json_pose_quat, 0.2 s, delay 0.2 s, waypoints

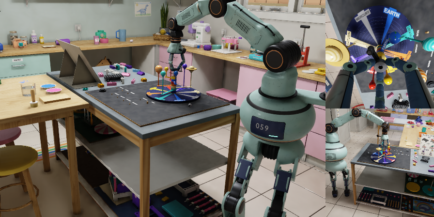R -203 -626 936, 1 0 -100, 54 -84 0, 27, tips 0 -20 146, 20 12 146, -18 11 146. Base. Camera 1372 286 1331, -80 -50 -34, -54 84 2
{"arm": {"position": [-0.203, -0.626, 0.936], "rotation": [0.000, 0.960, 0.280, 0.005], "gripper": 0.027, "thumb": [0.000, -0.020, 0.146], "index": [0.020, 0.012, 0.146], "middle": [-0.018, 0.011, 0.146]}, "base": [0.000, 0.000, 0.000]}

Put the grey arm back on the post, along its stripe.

{"arm": {"position": [-0.203, -0.626, 0.903], "rotation": [-0.002, 0.962, 0.274, 0.003], "gripper": 0.012, "thumb": [0.000, -0.011, 0.141], "index": [0.005, 0.005, 0.139], "middle": [-0.003, 0.004, 0.139]}}
